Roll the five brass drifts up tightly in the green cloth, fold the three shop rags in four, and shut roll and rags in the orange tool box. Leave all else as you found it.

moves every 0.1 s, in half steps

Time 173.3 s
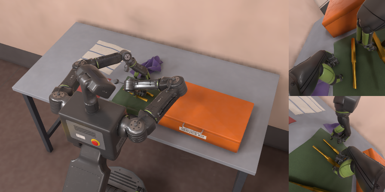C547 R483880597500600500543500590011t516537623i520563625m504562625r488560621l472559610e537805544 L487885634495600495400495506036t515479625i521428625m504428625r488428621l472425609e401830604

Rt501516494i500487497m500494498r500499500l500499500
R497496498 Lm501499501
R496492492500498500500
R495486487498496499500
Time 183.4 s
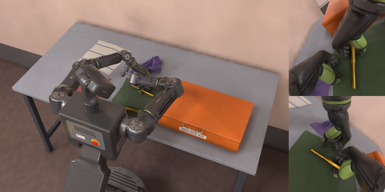C547 R492887614499600500556500583028t515525624i521568626m504568625r487569621l472571610e534811548 L487885634495600495400495506036t515479625i521428625m504428625r488428621l472425609e401831604

hold
Rt500506500i500493500m500495500r500496500l500495500
Rt500506500i500493500m500495500r500496500l500494500
Ri500492499m500495500r500496500l500494500
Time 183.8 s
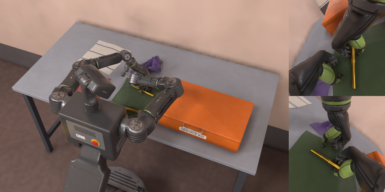C547 R492886614500600501556500583017t515529625i521562627m504561626r487563621l472563610e534811548 L487885634495600495400495506036t515479625i521428625m504428625r488428621l472425609e401831604

Rt500507499i500491499m500495500r500496500l500494500
R499504494498500499500i499491499m500500499r500496500l500494500
R499504494t501510498i499493498m500497499r500491500l501494500
Rt502518495i499488496m500495498l501495500
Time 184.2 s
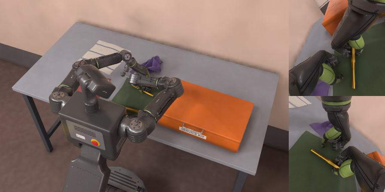C547 R492886615500600501556499583012t515532625i521559627m504559625r487557622l472556610e534811548 L487885634495600495400495506036t515479625i521428625m504428625r488428621l472425609e401831604

R499506494t503524491i499485493m501492497r500497499
Rt502524491i499484494r501496498l500498499
Lm499500500
Rr501498499l500499500
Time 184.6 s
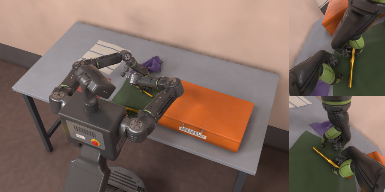C547 R492886614500600501556499583010t516534625i522560627m504558625r488556621l473553609e534811548 L487885634495600495400495506035t515479625i521428625m504428625r488428621l472425609e401831604

Rr500498499
hold
R498504496
R498500496
R498498496
R498494496
R500488497 Lm500499501
R500484497
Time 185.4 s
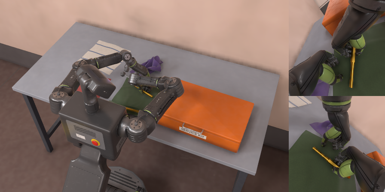C547 R492886614500600500556500583010t516534625i522559627m505558625r487556621l473553609e534811548 L487885634495600495400495506035t515479625i521428625m504428625r488428621l472425609e401830604

R500482497
R500480497
R500476500
R500476500e498482499
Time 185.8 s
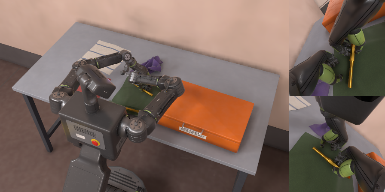C547 R492882614500600500556500583010t516534625i522559627m505558625r487556621l473553609e534809547 L487885634495600495400495506035t515479625i521428625m504428625r488428621l472425609e400830604

R498478496 Lm501499500
R492480490499498502500
R490478483496494502500
R487476476495492504500
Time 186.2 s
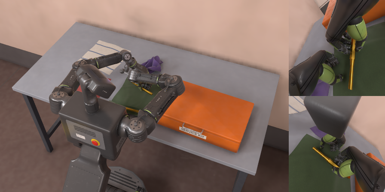C547 R491878612499600499555502584010t516534625i522559627m505558625r487556621l473553609e535805546 L487885634495600495400495506035t515479625i521428625m505428625r488428621l472425609e400830604

R484476471493490503500
R483480468493490503500
R481484467492490504500
R483486466492490504500 Lm499499501
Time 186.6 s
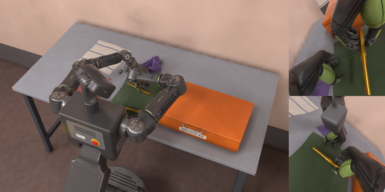C547 R488875607497600495549506587010t516534625i522559627m505558625r487556621l473553609e537803544 L487885634495600495400495506035t515479625i521428625m505428625r488428621l472425609e400830604

R481488465490490503500
R479490463490490503500e503490495
R479490463492490504500e505488493
R479492463492490504500e505490493
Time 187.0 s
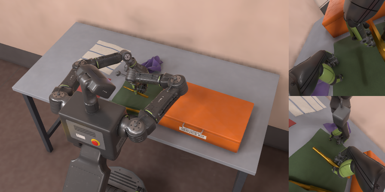C547 R483873598495599487541514590010t516534625i522560627m505558625r487556621l473553609e538801543 L487885634495600495400495506035t515479625i521428625m504428626r488428621l472425609e401830604

R480492462490490503500
R480494462490490503500
R480494462492490504500
R480496462491490506500
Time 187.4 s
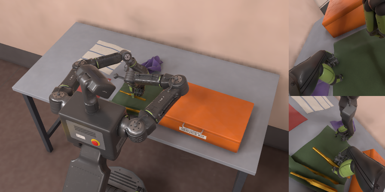C547 R479872591493598481535520592010t516534625i522560627m505558625r487556621l473553609e539800541 L487885634495600495400496506035t515479625i521428625m504428626r488428621l472425609e401830604

R481498465489492505500
R481502465485492504500
R483506468485494504500 Lm500498500
R485508472485494504500
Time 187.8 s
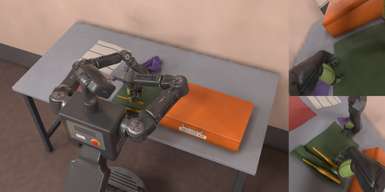C547 R475873582491595471528531591010t516534625i522560627m505558625r487556621l473553609e539801541 L487885634495600495400496506035t515479625i521428625m504428625r488428621l472425609e401830604

R487506476488496504500
R491504481492496501500
R494502488496498502500
Lm501499500
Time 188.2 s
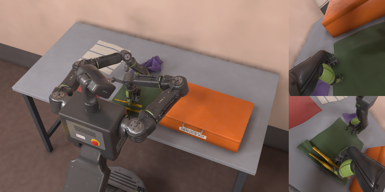C547 R473874578490593464525537590010t516534625i522560627m505558625r487556621l473553609e539803542 L487885634495600495400495506036t515479625i521428625m504428625r488428621l472425609e401830604

hold
hold
R501500498498500499500 Lm500499501
R501502498497498500500
R498506499496498502500 Lm499500501
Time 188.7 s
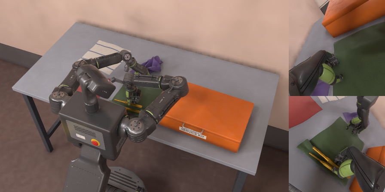C547 R473875578490592463524538589010t516534625i522560627m505558625r487556621l473553609e539803542 L487885634495600495400495506036t515479625i521428625m505428625r488428621l472425609e401830604

R498508499494498501500
R500508500494498501500
R500508500494498501500e498504503
R501508498494498501500e499500502
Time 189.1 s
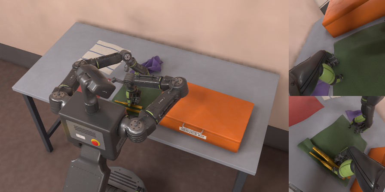C547 R473877578489591459522542588010t516534625i522560627m505558625r487556621l473553609e539805543 L487885634495600495400495506035t515479625i521428625m504428625r488428621l472425609e401830604

R500508497494498501500
R500508497
R498506499497500500500
R500504500497500500500
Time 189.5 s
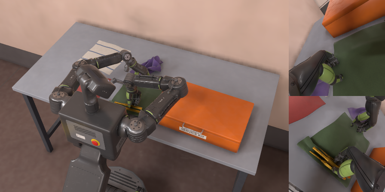C547 R473879578489589456521545587010t516534625i522560627m505558625r487556621l473553609e539806543 L487885634495600495400496506035t515479625i521428625m504428625r488428621l472425609e401830604

R500502500497498500500
hold
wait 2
R500498497t501521493i498486495m500494498r501499499l500501500
Rt500511496i499493497m500499499r500503500l499506500
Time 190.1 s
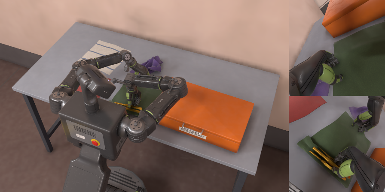C547 R473880578489589455520546586010t516534625i522560627m504558625r487556621l473553609e538806543 L487885634495600495400496506035t515479625i521428625m504428625r488428621l472425609e401830604

Rt499499499i499502498m500504500r500508500l499510500
Rt499495500i500505499m500506500r500509500l500512500
Rt499494500m500505500r500506500
Ri500504500l501505500 Lm501499500
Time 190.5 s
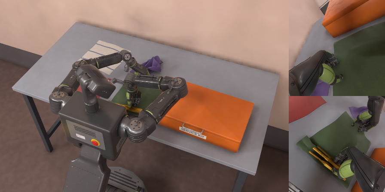C547 R473880578489589455520546586019t515530624i521564626m504564625r488565621l472565609e539806543 L487885634495600495400496506035t515479625i521428625m504428625r488428621l472425609e401830604

Rt500499500i500501500m500501500
hold
Lm500499500
hold
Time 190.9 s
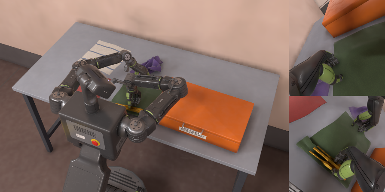C547 R473880578489589455520547586022t515529624i521565626m504565626r487565621l473567609e539806543 L487885634495600495400495506036t515479625i521428625m505428625r488428621l472425609e401830604

hold
R498490499t500492500i500507500m500507500r500508500l500508500
R500480500
R502474501 Lm499500501
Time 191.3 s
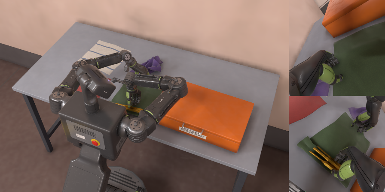C547 R473878578489589455520546586032t515523624i521570626m504570626r487571621l473573610e539805543 L487885634495600495400495506036t515479625i521428625m504428625r488428621l472425609e401830604

R502472501t500498500
R503474502504500501500
R504480505510500500500
R507484507511500498500 Lm500499500
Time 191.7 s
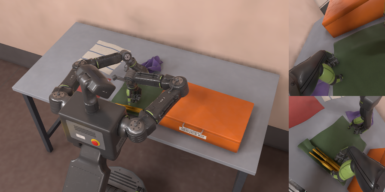C547 R474873579489590458520543588036t515521624i521572626m504572626r487573621l473575609e540803542 L487885634495600495400496506035t515479625i521428625m504428625r488428621l472425609e401830604

R509486509512500496500
R513486509514502498500
R518488510513502499500
R521488515513500499500
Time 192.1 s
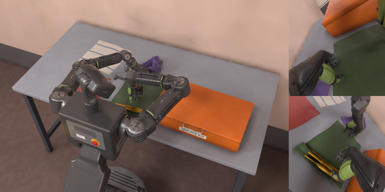C547 R477871582490594467522535591036t515521624i521572626m504572626r487573621l473575609e542801539 L487885634495600495400495506036t515479625i521428625m504428625r488428621l472425609e401830604

R523490516514500498500
R526490518514500498500
R528492520514500498500
R531492522514500498500e515496482
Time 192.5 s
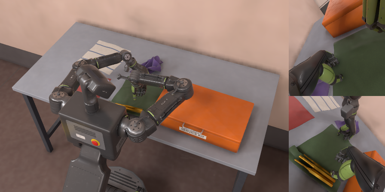C547 R482869587492597476522525594036t515521624i521572626m504572626r487573621l473575609e545801536 L487885634495600495400495506036t515479625i521428625m504428625r488428621l472425609e401830604

R533494523513500499500e512496484
R530494524513500499500e514502483
R525496520511502498500
R521498515
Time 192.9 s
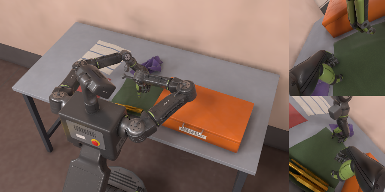C547 R489868592493599485523516596036t515521624i521572626m504572626r487573621l473575609e548801532 L487885634495600495400495506035t515479625i521428625m504428625r488428621l472425609e401830604

R515498510506500499500 Lm501499501
R507498505
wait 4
Lm499499500
R497498498
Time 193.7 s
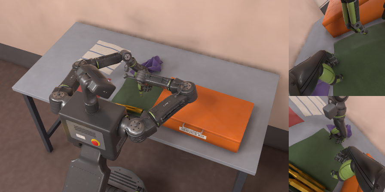C547 R491869594493599488523514596036t515521624i521572626m504572626r487573621l473575609e549801531 L487885634495600495400495506035t515479625i521428625m504428625r488428621l472425609e401830604

hold
hold
hold
R504498505t500499500i500501500m500501500r500501500l500501500 L498494499500498500500t500501500i500499500m500497501r500498500l501499500
R508500513 L497490498500494500500
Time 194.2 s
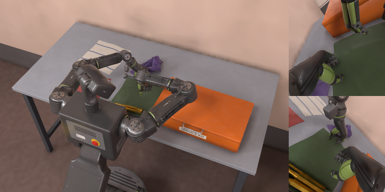C547 R491869594493599488523514596036t515521624i521572626m504572626r487573621l473575609e549801531 L487885634495600495400495505036t515479625i521428625m504427625r488427621l472425609e400830604

R515500520503500500500 L496484499501490498500m500498500
R519502525 L493478500501488498500m500501499
R519502525504500498500 L490478500500488500500
R518504527504498498500 L491480499500488500500
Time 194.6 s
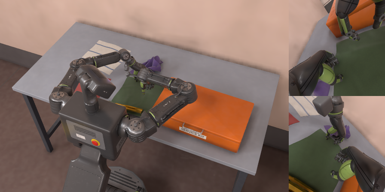C547 R495869599494599489523512597038t515521624i521573626m504573626r487574621l473575609e549803531 L486882634496600495400496498038t515479625i521427625m504426625r488426621l473424609e397828605

R519504525504498501500 L492482501498488499500
R517504524504500501500 L492482501500488497500
R517504524504500498500e497502505 L489484502501488498500
R514504525504498498500e495502507 L489488502500488500500
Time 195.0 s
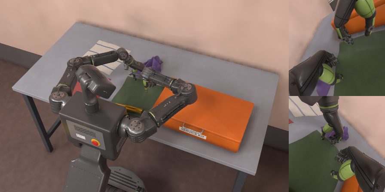C547 R499871606495600492522509597038t515521624i521573626m504573626r487574621l473575609e549804532 L484878635498600494401497488037t515479625i521427625m504427625r488426621l473424609e393826606

R513504524e495504507 L489490502500488500500
R514506522503500500500 L489492502500486500500
R514508522504500498500 L489496502501482498500
R514506522506500499500 L488498504501476498500
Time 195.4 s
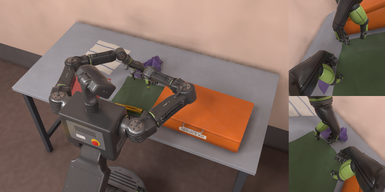C547 R502872610495600493521507597038t515521624i521573626m504573626r487574621l473575609e548806533 L482877636498600494402497479037t515479625i521427625m504427625r488426621l473424609e389825606

R512506521 L486498502501472498500e483482503
R512508521503500500500 L486498502503472500500e480482501
R511510520504498498500 L485498504503470500500
R511510520 L484500506501470498500
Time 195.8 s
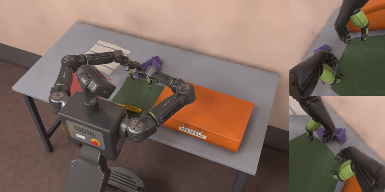C547 R505875616496600496521504598038t515521624i521573626m504573626r487574621l473575609e548808534 L479878637500600495410498457037t515479625i521427625m504427625r488426621l473424609e385822606

R511510520504500498500 L483498507501470498500
R509510519504500498500 L484500506501470498500
R509510519 L482502505503472500500
R507510517503500500500 L481502506503472500500
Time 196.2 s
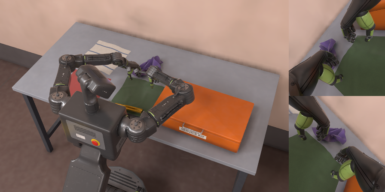C547 R508877620497600498520502598038t515521624i521573626m504573626r487574621l473575609e546810536 L476878639503600497420500440037t515479625i521427625m504427625r488426621l473424609e382821606

R507510515504498498500 L483502507500474500500
R506510512 L485502504500478500500
R504506508503500500500 L489502502500484500500
R503502507 L492502501502488501500
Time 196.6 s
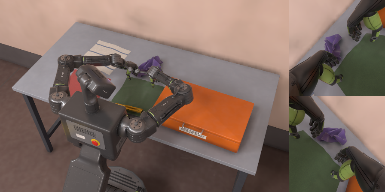C547 R509880624498600500520500598038t515521624i521573626m504573626r487574621l473575609e546812537 L473879640503600498433501426037t515479625i521427625m504427625r488426621l473424609e380821606

R500500503
L498498499501498498500
R500498497
L500498497500500500500
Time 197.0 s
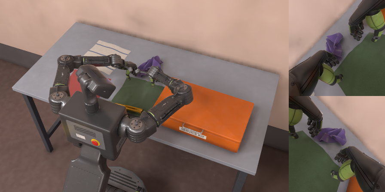C547 R510880625498600500520500598038t515521624i521573626m504573626r487574621l473575609e545812537 L472879641504600499436501424037t515479625i521427625m504427625r488426621l473424609e380822606

hold
hold
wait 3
R501500496 L498500499
R501504496 L497504498
